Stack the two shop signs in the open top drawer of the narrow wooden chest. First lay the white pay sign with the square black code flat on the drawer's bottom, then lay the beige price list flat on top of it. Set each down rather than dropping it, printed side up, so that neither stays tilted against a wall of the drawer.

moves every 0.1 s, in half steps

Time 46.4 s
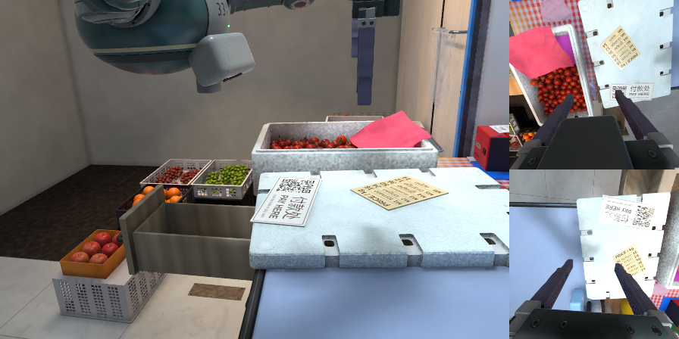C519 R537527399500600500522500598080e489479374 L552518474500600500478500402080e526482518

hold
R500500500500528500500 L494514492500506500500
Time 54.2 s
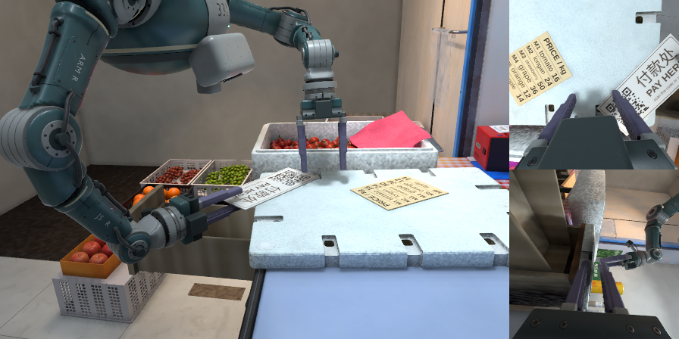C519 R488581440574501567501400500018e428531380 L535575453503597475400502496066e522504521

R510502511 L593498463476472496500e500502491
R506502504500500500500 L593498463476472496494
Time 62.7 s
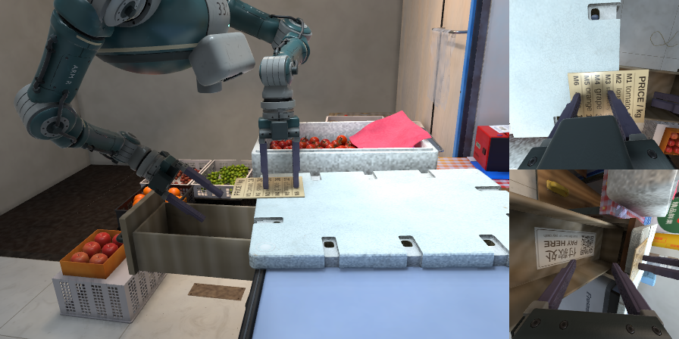C519 R471597462580559488558419489064e408530426 L509582451500600491400500501052e521510510

R514472487495494465476
R514470487497494464500 L495510504501502502500
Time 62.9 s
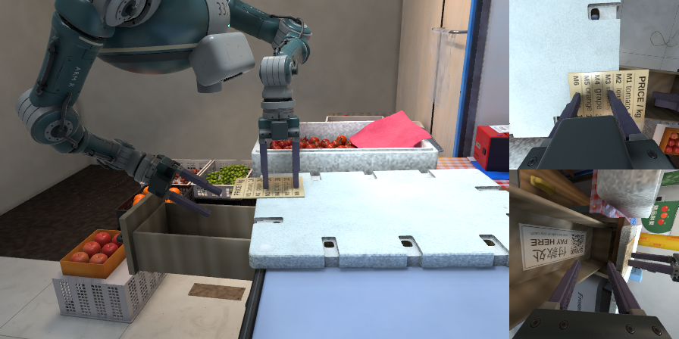C519 R473593460587547489547412492046e409532424 L509582451500600491400500501052e521510510

R512470488495494465482
R510470489495494465500
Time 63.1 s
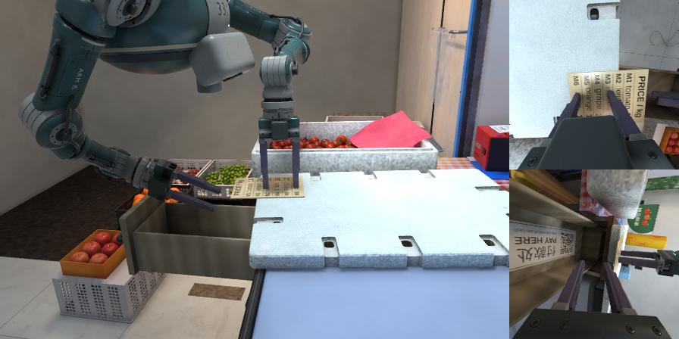C519 R474590459593535490535406494032e411534422 L509582451500600491400500502052e521510510

R508468490495496465491
R507466490495496465500
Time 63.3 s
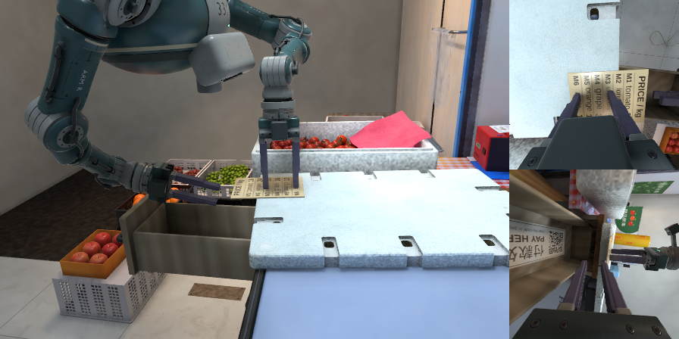C519 R475587458597523491523403496026e413535422 L509582451500600491400500502052e521510510

R506466493495496465500
R505468491495498469500
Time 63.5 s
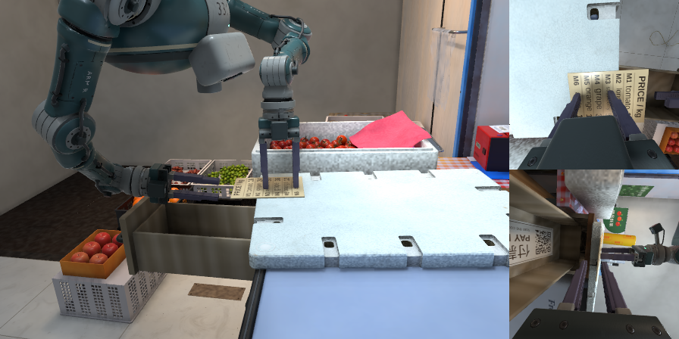C519 R476583457599510493510401498026e416536423 L509582451500600491400500502052e521510510

R503472492495498476500
R501484497497498484500
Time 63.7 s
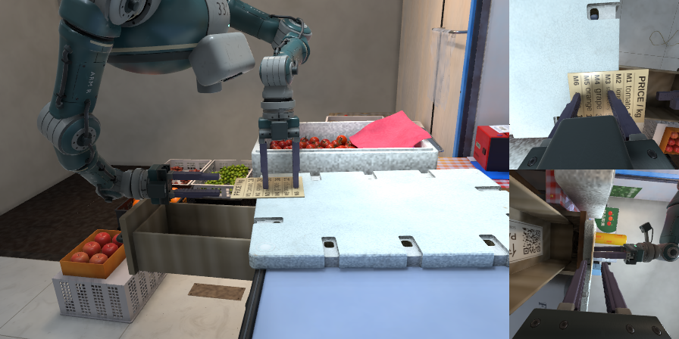C519 R476581456600502494502400500026e417537424 L509582451500600491400500502052e521510510

R497496499499500494500
R498500501
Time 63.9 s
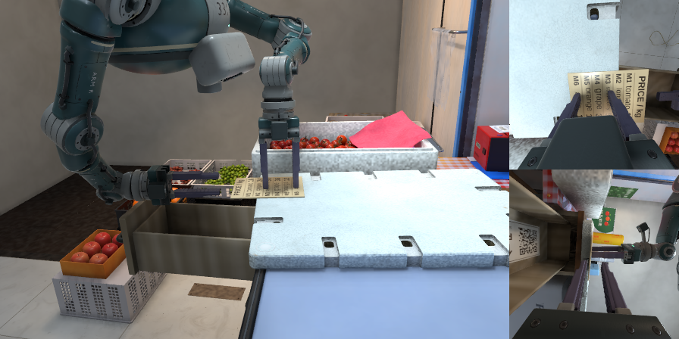C519 R476580456600501493501400500026e418538424 L509582451500600491400500502052e521510510

hold
R502500499 L495508504
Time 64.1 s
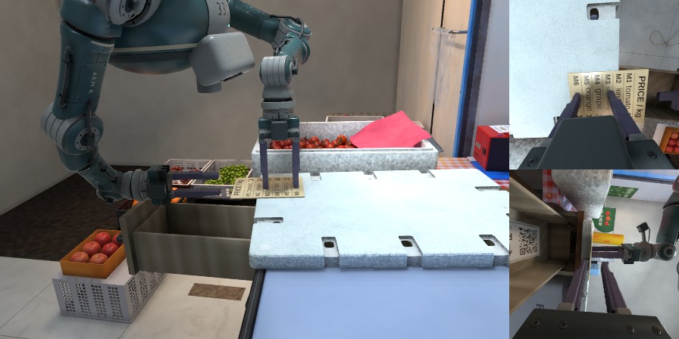C519 R476580456600501493501400500026e418538425 L509582451500600491400500502052e521510510

R514502498 L495496504
R527504496500500500497 L499482503
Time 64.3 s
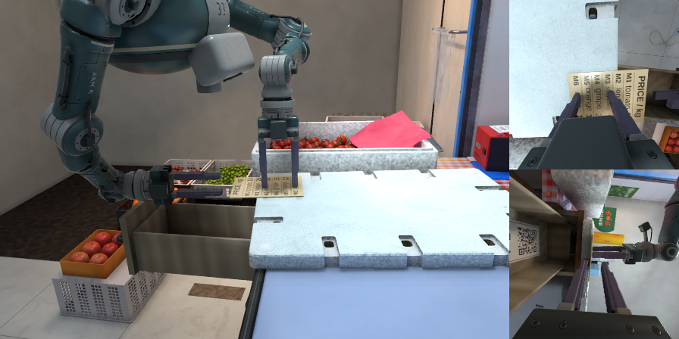C519 R478581456600501493501400500026e419538424 L508581452499600491400500502052e521510510

R540504497500500500497 L512464501
R547502496 L526450503498498501500
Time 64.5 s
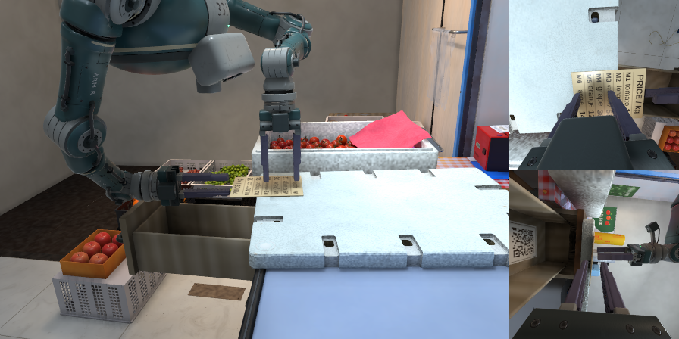C519 R483581456600501493501400500023e420539424 L510577452499600491400499502052e522508510

R547502496e521512488 L535444510
R545502497 L541444516
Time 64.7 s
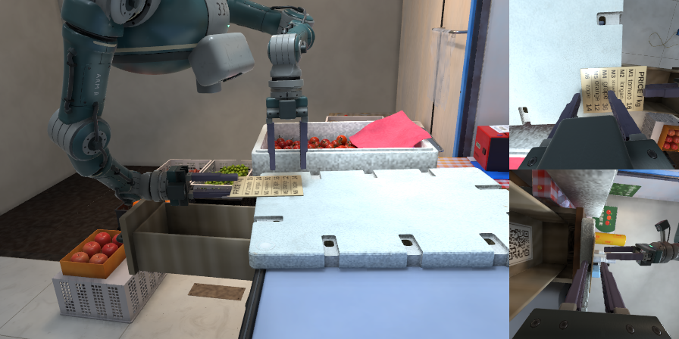C519 R487581455600501493501400500023e422540422 L514571453499600490400499501052e523504513

R539502498 L536448521
R528502498500500500477 L526454523503502501500
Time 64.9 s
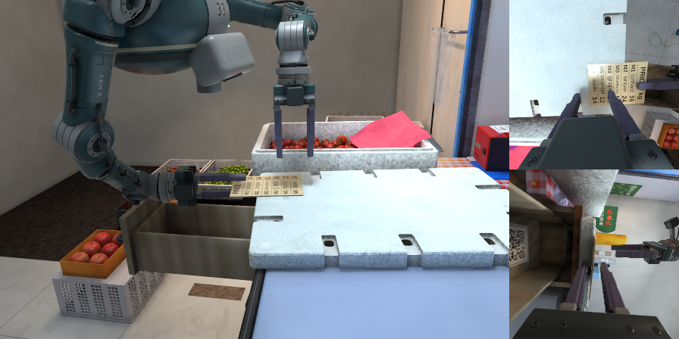C519 R491581455600501493501400500019e424541422 L518565456499600490400499501052e524501516

R517502499 L514472516
hold
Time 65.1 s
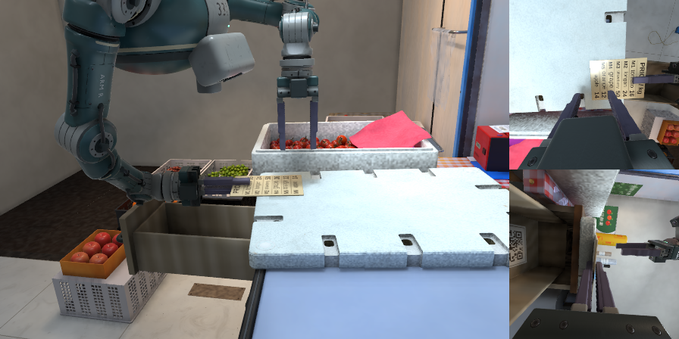C519 R493582455600501493501400500003e425541422 L519563457499600491400499502052e525498517

R502500499
R503500501
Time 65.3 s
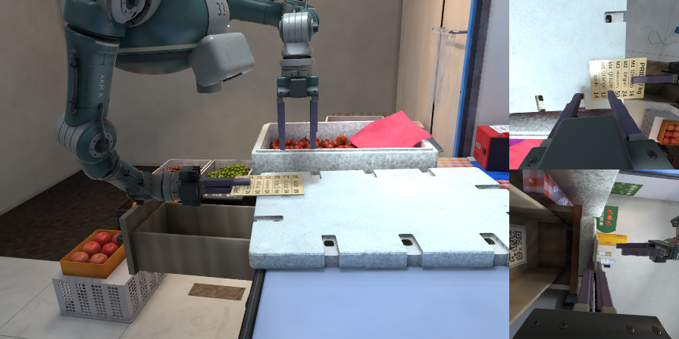C519 R493581455600501493501400500002e425541422 L519563457499600491400499502052e525498517

hold
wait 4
R501500497
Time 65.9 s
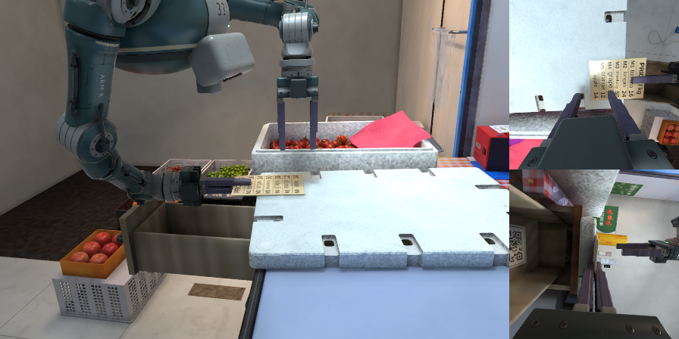C519 R493582455600501493501400500002e425541422 L519563457499600491400499502052e525498517

hold
hold
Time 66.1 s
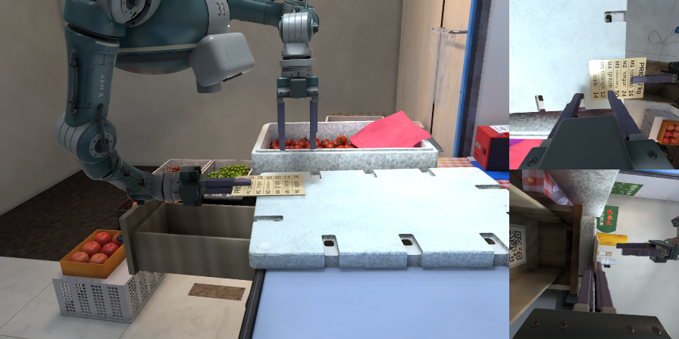C519 R493582455600501493501400500002e425541421 L519563457499600491400499502052e525498517

hold
R490486502500500504500
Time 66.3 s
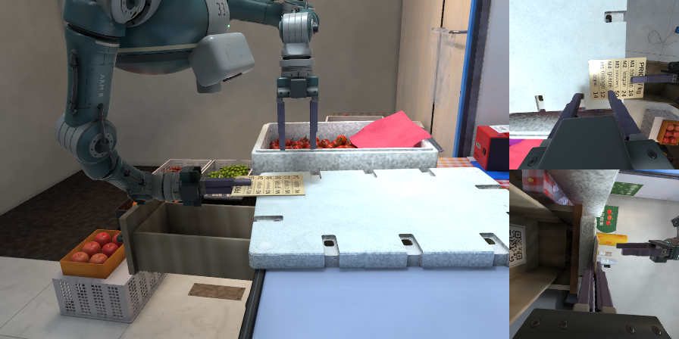C519 R493582455600501493501400500002e425541421 L519563457499600491400499502052e525498517

R476472505500500509500
R454466510502504514500
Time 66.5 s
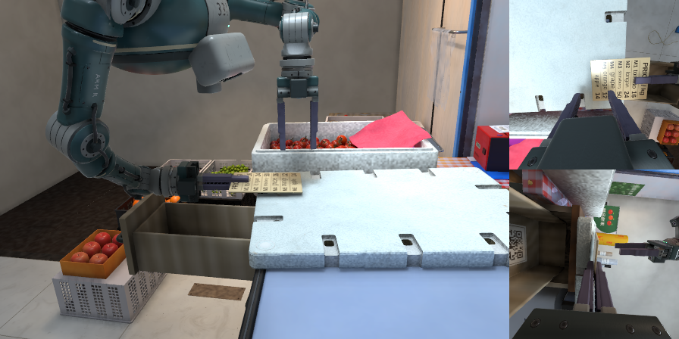C519 R491579455600505493505400500002e421540419 L519563457499600491400499502052e525498517

R439462520501506517500
R425464528501508522500
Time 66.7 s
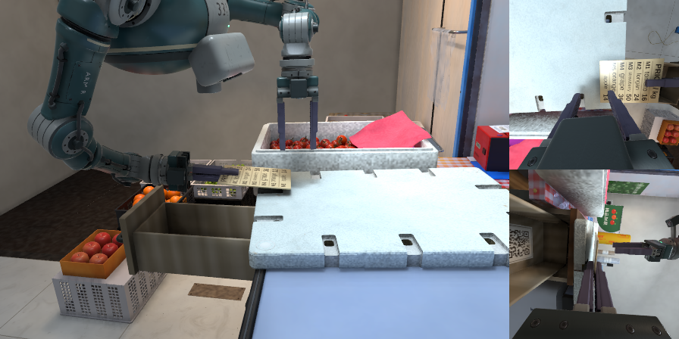C519 R485575457599511491511401499002e414536418 L519563457499600491400499502052e525498517

R416466532503510525500
R417472534505512526500
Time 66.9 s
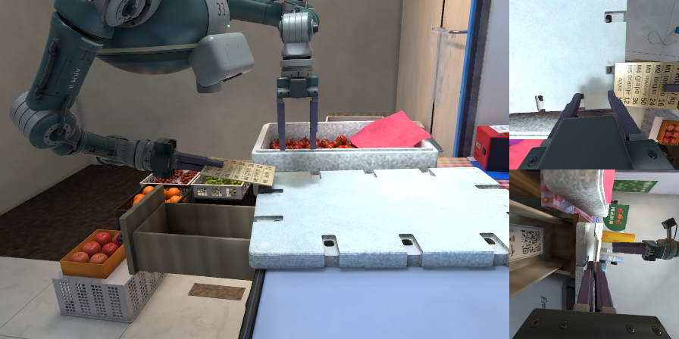C519 R476572460597521488521402498002e408532421 L519563457499600491400499502052e525498517

R425480533504512529500
R447508524506512532500
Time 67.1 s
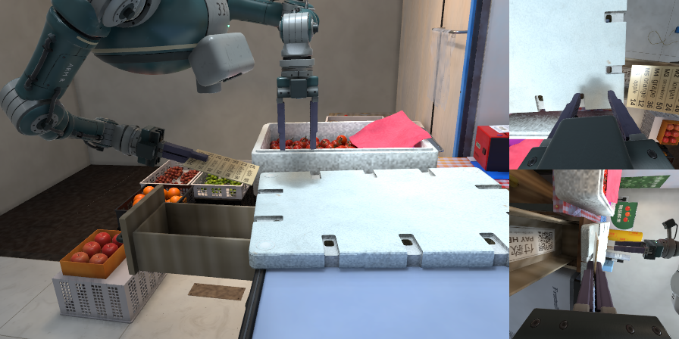C519 R468569464594531484531405495002e403526424 L519563457499600491400499502052e525498517

R474540514506508532500e493488523
R504568505507504530500 L502500499
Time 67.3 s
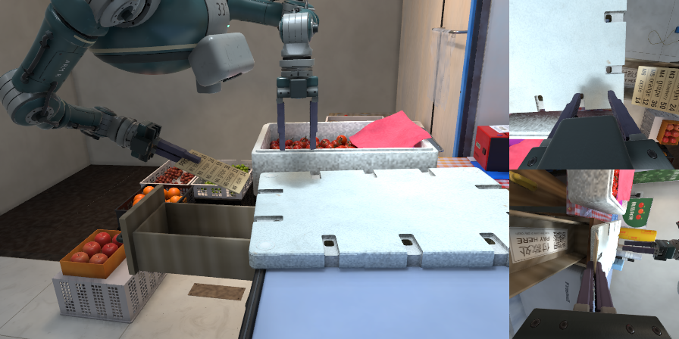C519 R464573465588543481542410491002e401525427 L519563457499600492400499502052e525498517

R523584498505502526500
R534592493506502522500
